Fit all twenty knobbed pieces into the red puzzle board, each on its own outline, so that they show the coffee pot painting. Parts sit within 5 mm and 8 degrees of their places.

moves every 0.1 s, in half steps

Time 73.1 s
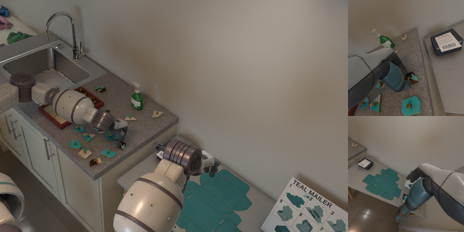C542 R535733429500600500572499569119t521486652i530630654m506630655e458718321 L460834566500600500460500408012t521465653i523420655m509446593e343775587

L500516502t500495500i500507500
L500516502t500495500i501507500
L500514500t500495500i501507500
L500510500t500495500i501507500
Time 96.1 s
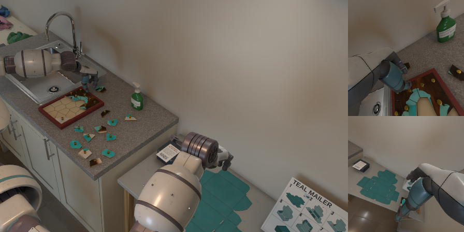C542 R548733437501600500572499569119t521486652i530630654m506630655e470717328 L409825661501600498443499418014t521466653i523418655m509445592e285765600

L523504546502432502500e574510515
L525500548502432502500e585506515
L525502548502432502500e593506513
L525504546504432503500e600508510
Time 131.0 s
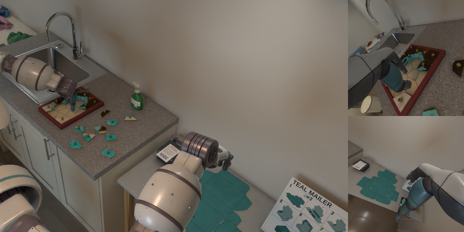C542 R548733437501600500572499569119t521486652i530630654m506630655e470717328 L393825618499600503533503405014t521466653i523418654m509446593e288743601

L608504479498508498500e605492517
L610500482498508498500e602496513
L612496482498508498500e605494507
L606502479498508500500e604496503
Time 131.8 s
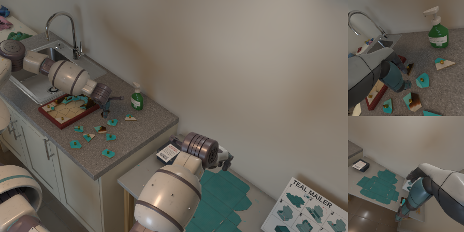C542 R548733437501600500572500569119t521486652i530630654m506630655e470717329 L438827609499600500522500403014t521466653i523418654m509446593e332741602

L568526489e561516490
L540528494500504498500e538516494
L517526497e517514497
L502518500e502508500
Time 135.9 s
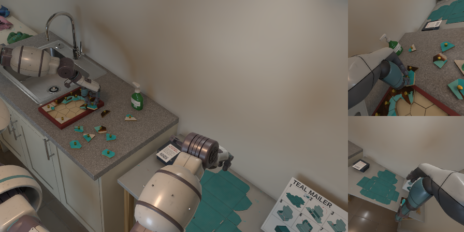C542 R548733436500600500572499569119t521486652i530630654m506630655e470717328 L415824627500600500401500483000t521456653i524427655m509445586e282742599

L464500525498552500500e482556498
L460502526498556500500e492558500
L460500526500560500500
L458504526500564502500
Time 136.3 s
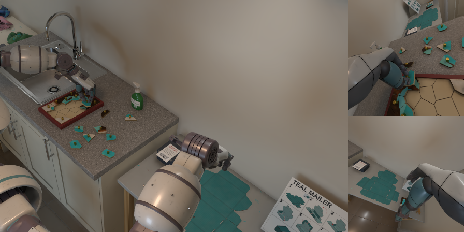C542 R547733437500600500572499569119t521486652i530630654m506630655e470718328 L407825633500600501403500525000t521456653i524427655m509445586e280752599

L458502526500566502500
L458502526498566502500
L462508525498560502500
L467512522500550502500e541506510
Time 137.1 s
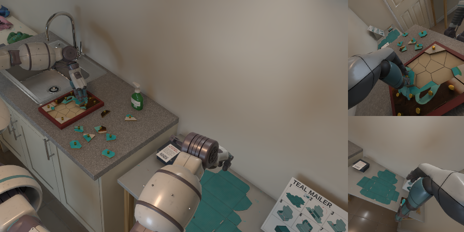C542 R548733437500600500572499569119t521486652i530630654m506630655e470718328 L396829640500600500434500575000t521456653i524427655m509445586e291757602

hold
L500502500
hold
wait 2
L500500500498498500500
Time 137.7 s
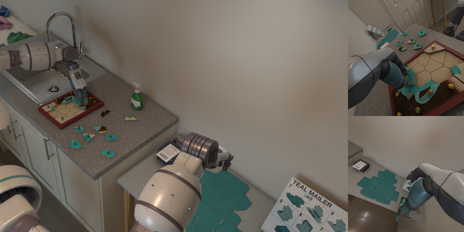C542 R548733437500600500572499569119t521486652i530630654m506630655e470718328 L396830640499600500434499575000t521456653i524427655m509445586e291757602

L498500500496496499500
L498500502496496497500
L498500502495494497500t502497499
L498502502
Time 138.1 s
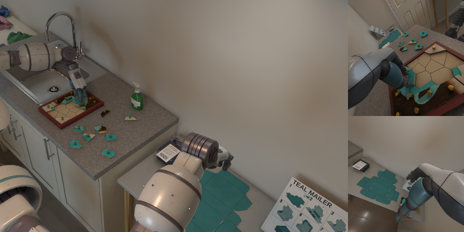C542 R548733437500600500572499569119t521486652i530630654m506630655e470718328 L395830640501600497432502573000t521456653i524427655m509445586e290758602

L498504502496496499500
L500506500
L500508500500500500500
L500508500
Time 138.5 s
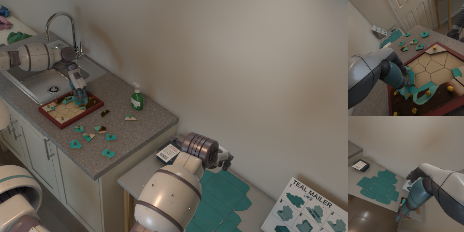C542 R548733437500600500572499569119t521486652i530630654m506630655e470718328 L395831640501600496431504572000t522456653i524427655m509445586e290759602

L504508503
L505508503
hold
L502504500
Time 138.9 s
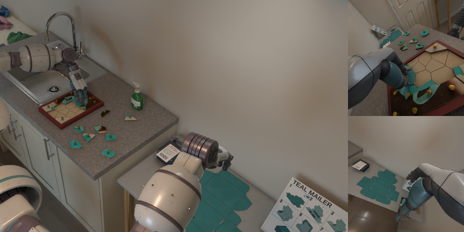C542 R548733437500600500572499569119t521486652i530630654m506630655e470718328 L396832640501600496431504572000t522456653i524427655m509445586e291760602

hold
L500502500
hold
Lt500497500
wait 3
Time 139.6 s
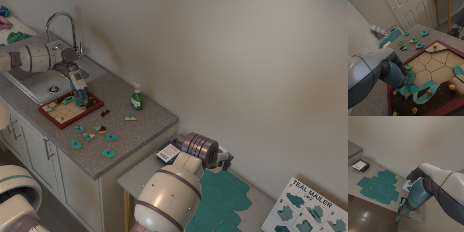C542 R548733437500600500572499569119t521486652i530630654m506630655e470718328 L396833640501600496431504572000t522456653i524427655m509445586e291760602

L502502500500504500500
L502502500500508500500
L502502500500508500500
L500502500502506500500
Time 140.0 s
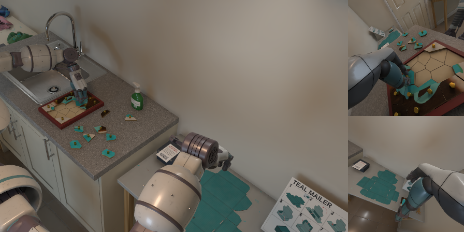C542 R548733437500600500572499569119t521486652i530630654m506630655e470718328 L396833640501600496434503575000t523456654i524427655m509445586e293760602

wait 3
Lt499498499i500503499
Lt500499500i500501500
Lt500501500i500499500
hold
Lt500501500i500499500
Lt500502500i500499500
L502494500t500505500i499496500
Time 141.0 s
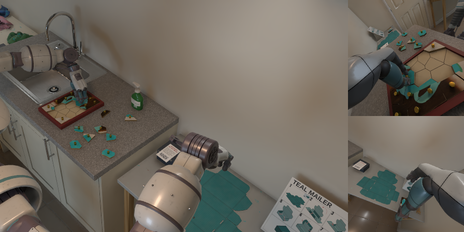C542 R548733437500600500572499569119t521486652i530630654m506630655e470718328 L396833640501600497435503576001t522457653i524426655m509445586e293760602

L504486499t500510500i499493500m500500502
L513470497t500510500i499493500m500501504e504484501
L529464490t499505500m500501504e516482503
L553470480m500501504e533488507
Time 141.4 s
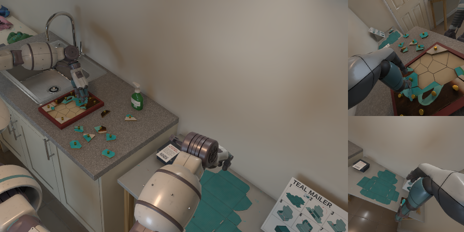C542 R547733437501600500572499569119t521486652i530630654m506630655e470717328 L399827640501600497435503576014t522467653i523419655m509446589e294757602

L575488473502500500500m500500503e547496508
L586498471e556498507
L588498471502500500500m500499502e560498506
L584502470502498500500e558500504
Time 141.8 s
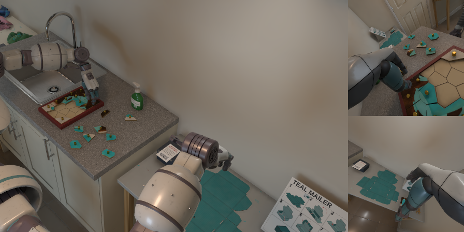C542 R548733437500600500572499569119t521486652i530630654m506630655e470717328 L415826634500600498435502576014t521466653i523418655m509446592e306757604

L582506470502498500500e561502502
L573514474e557506502
L559528480502500500500
L537532487
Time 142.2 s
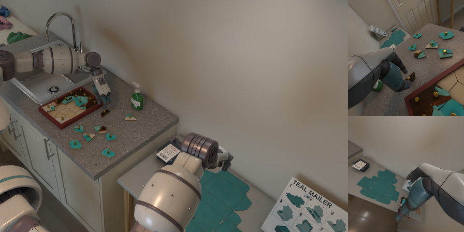C542 R548734437500600500572500569119t521486652i530630654m506630655e470718329 L431829628499600499434500575014t521466653i523418655m509446593e318758604

L517526495
L502520498
L498510500
L500502500
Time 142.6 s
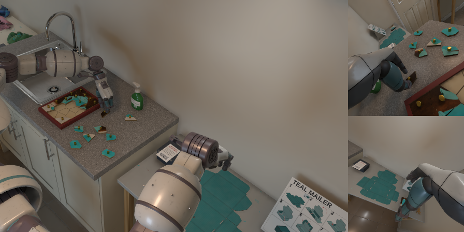C542 R548733437501600500572499569119t521486652i530630654m506630655e470718329 L433833627499600499434500575014t521466653i523418655m509446593e320760604

hold
hold
hold
hold
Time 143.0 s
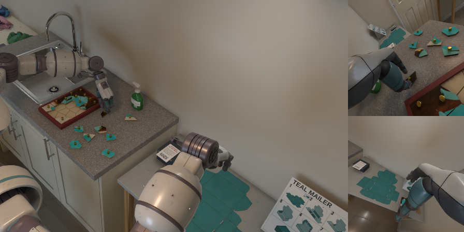C542 R548733437500600500572499569119t521486652i530630654m506630655e470718328 L433833627499600499434500575014t521466653i523418655m509446593e320760604

L500506500502500500500t500498500i500503500
L500512500t500494500i501506500
L500518500i501506500
L500518500t500495500i501506500
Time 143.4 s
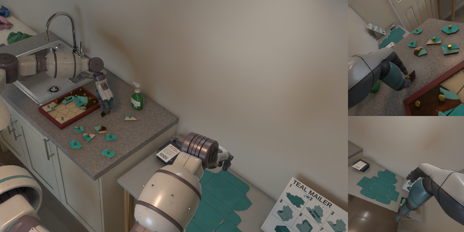C542 R548733437500600500572499569119t521486652i530630654m506630655e470718329 L433836627499600500434499575006t522461653i524423655m509446593e320761604

L500516500t500495500i501506500
L500510500t500495500i501506500
L500504500t500495500i501506500
L500502500t500499499i500502499
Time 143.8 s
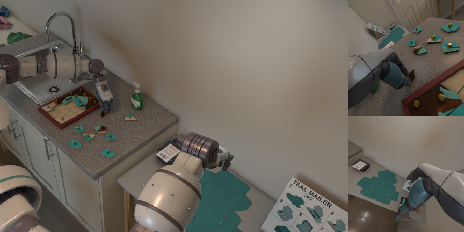C542 R548733437500600500572499569119t521486652i530630654m506630655e470718329 L433837627499600500434499575000t522457654i525428656m509446593e320762604

Lt500497498i500504498m500500498
Lm500501496
Lt500495499i500505499
L500498500m500500496
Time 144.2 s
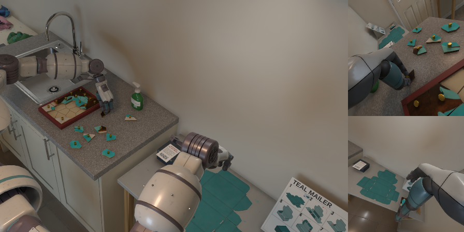C542 R548733437500600500572499569119t521486652i530630654m506630655e470718329 L433838627499600500434499575000t521457653i524429655m509446589e320763604

L500492500
L498482500e498484502
L494464499m500500498
L486448497
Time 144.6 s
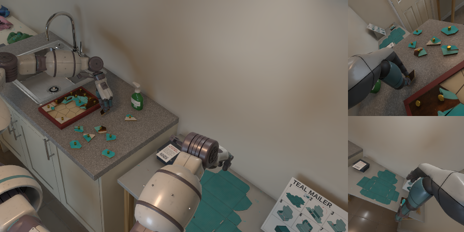C542 R548733437500600500572499569119t521486652i530630654m506630655e470718329 L432833627499600500434499575000t521457653i524429655m509446586e319760604

L464446495500502500500
L445454489500506500500
L427474487500508500500e433484498
L421490486498510500500e431488496
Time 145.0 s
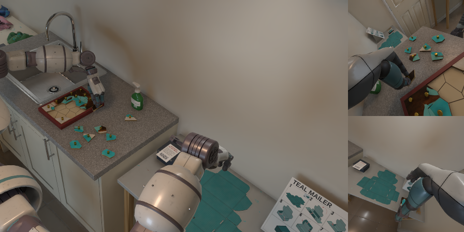C542 R548733437500600501572499569119t521486652i530630654m506630655e470718328 L420825625500600501437499578000t521457653i524429655m509446586e308756604

L417500485498510500500e428496493
L417504485498508502500e430500492
L423506486498508502500e433500488
L433514488498508502500
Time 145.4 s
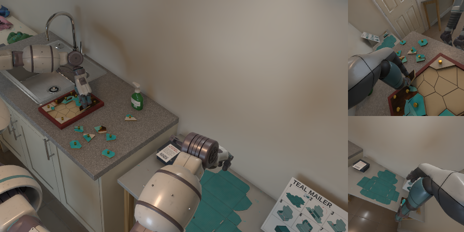C542 R548733437500600501572499569119t521486652i530630654m506630655e470718328 L404826622500600500442500582000t521457653i524429655m509446586e293755602

L457520493
L478524496
L494516499500502500500
L500510500
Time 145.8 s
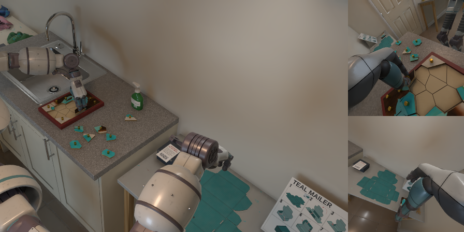C542 R548733437500600500572499569119t521486652i530630654m506630655e470718328 L399830621500600500444500583000t521457653i524429655m509446586e288757601

hold
hold
hold
hold
hold
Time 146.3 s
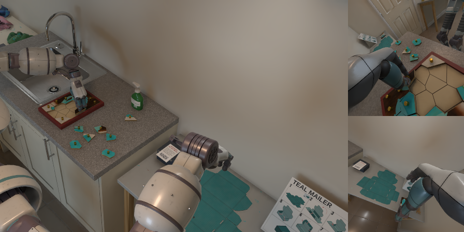C542 R548733437500600500572499569119t521486652i530630654m506630655e470717328 L399830621500600500444500583000t521457653i524429655m509446586e288757601

L500500500498500500500
L500502500495500497500
L500504500495500495500
L500504500496500497500
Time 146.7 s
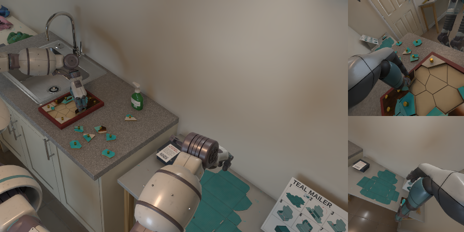C542 R548733437500600500572499569119t521486652i530630654m506630655e470718328 L399830621502600497444503583000t521457653i524429655m509446586e288758601

L500504500
L500508500
L502510500
L504508501
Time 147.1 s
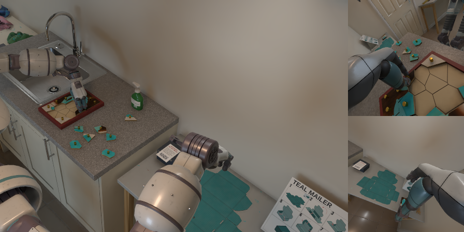C542 R548733437500600500572499569119t521486652i530630654m506630655e470718328 L399832621502600497444504583000t521457653i524429655m509446586e288759601

L506506501
L504506501
hold
L500502500
L500502500
hold
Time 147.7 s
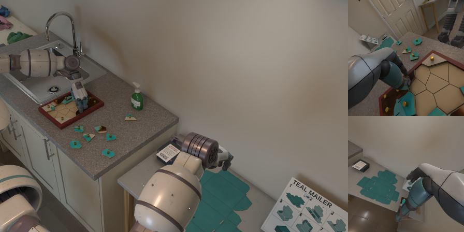C542 R548733437500600500572499569119t521486652i530630654m506630655e470717328 L400833621502600497444503583000t521457653i524429655m509446586e289759601

hold
Lt501498499i501502499
Lt501500500i500501500
Lt500501500i500499500
hold
Lt500501500i500499500
L500500500t500502500i500498500
L500494500t500506500i499495500
L500484498t500510500i499491500m500500503
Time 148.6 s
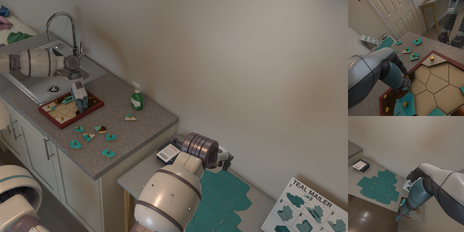C542 R548733437500600500572499569119t521486652i530630654m506630655e470718328 L400832621502600497444503583006t521462653i524425655m509446586e289759601

L501470486500502500500t500508500i499491499e492484498
L503464468500504500500t500503500m500499504e488480498
L505470434502508500500t500499500m500500503e484486497
L508486404502510502500i500499500m500500503e484492497
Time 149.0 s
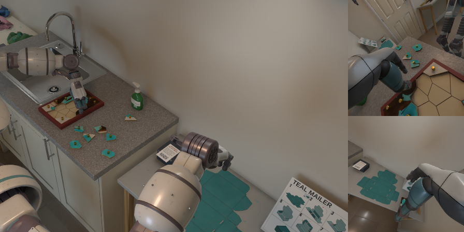C542 R548733437500600500572499569119t521486652i530630654m506630655e470717328 L401826611501600498447502585015t521467653i523417654m509446591e287756601

L509494387502512502500e486494497
L509498386500512500500m500500502e492496498
L509500386500512500500
L509500386500512500500
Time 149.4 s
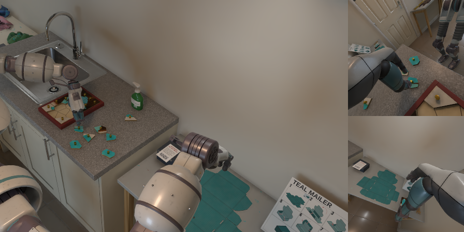C542 R548733437500600500572499569119t521486652i530630654m506630655e470718329 L402826588500600500455500589014t521466653i523417655m509446593e285755601

L509500386500514500500
L509506389500512502500e520500504
L507518407500510502500e522502504
L505528434500508500500e518506504
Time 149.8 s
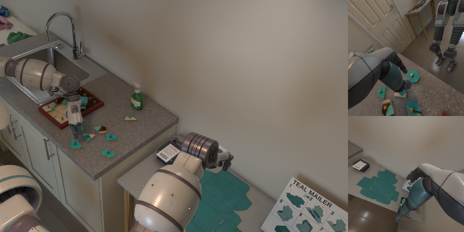C542 R548733436500600500572499569119t521486652i530630654m506630655e470717328 L404828567499600501462499593014t521466653i523417655m509446593e288755601

L502532462e512510502
L502528482
L499518494
L500510500
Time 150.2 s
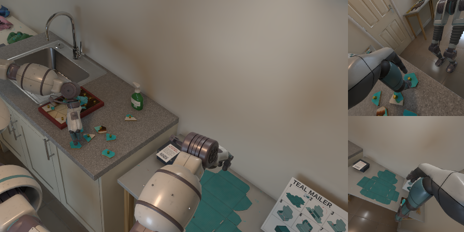C542 R548733437500600500572499569119t521486652i530630654m506630655e470718328 L404833563499600501463499593014t521466653i523417655m509446593e290757602

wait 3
L500500500
hold
hold
L500508500t500497500i500502500
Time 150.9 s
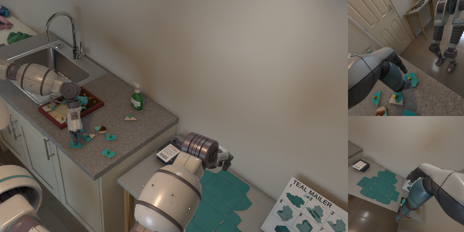C542 R548733437500600500572499569119t521486652i530630654m506630655e470717328 L404833563499600501463499593014t521466653i523417655m509446593e290757602

L500516500t500495500i500504500
L500520500
L500518500t500496500i500504500
L500514500t500496500i500504500
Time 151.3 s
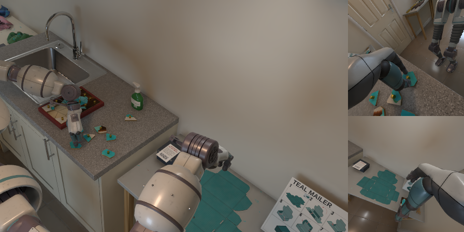C542 R548733437500600500572499569119t521486652i530630654m506630655e470717328 L404837563499600500463499593007t521461653i523421655m509446593e290759602

L500508500t500496500i500504500
L500504500t500496500i500504500
Lt500496500i500504500
Lt500496500i501505500
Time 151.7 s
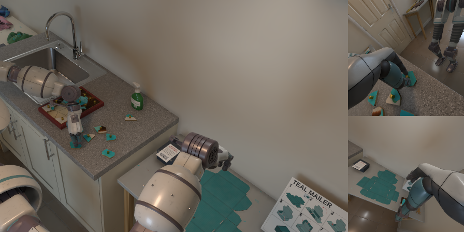C542 R548733437500600500572499569119t521486652i530630654m506630655e470717328 L404838563499600500463499593001t521457653i524425655m509446593e290759602

Lt500501500i501505500
Li501505500
Lt500496499i500503499m500500499
L500496500t500494499m500500497
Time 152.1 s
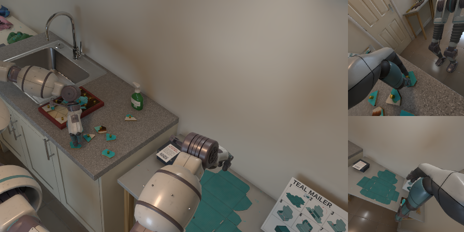C542 R548733437500600500572499569119t521486652i530630654m506630655e470717328 L404838563500600500463500593000t521458654i524428655m509446593e290759602

L500486502t500493499i500503499m500501496
L499464506500498500500i501504499m500500496
L495446513500492500500t501496499m500500496e482476496
L488442536500474500500e455470491
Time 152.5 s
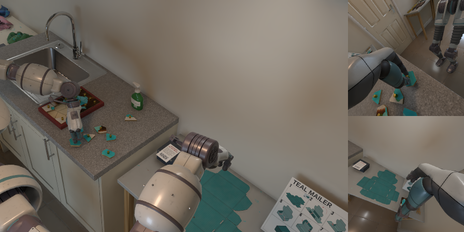C542 R548733437500600500572499569119t521486652i530630654m506630655e470717328 L404831564499600500461499592000t521455654i524427655m509446588e288757601

L482452560500454500500
L476474579498442502500
L474488588500438500500
L471500590500436500500
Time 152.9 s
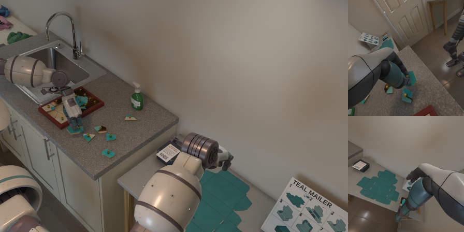C542 R547733437501600501572499569119t521486652i530630654m506630655e470718328 L399825579499600500429499571000t521455653i524427655m509446586e274754597

L474500588500436500500e432494472
L476500589502436500500e440492473
L476500589502436498500e448492475
L474502588502434498500
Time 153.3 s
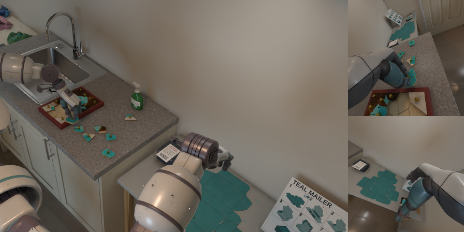C542 R548733437500600500572499569119t521486652i530630654m506630655e470718328 L394825598499600499405499531000t521455654i524427655m509446586e261753592

L474500588502434498500
L474498588502436500500
L474500588502436500500
L476500589502436500500
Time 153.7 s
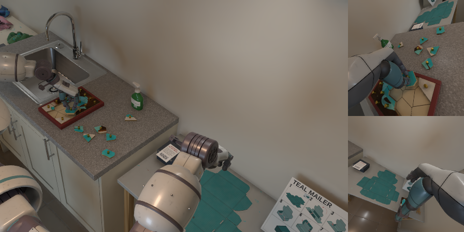C542 R547733437501600500572499569119t521486652i530630654m506630655e470718329 L389825616499600498401499484000t521455653i524427655m509446586e254753588

L476502587504436501500
L478508575504444501500
L484516560502454500500
L490522539502472500500
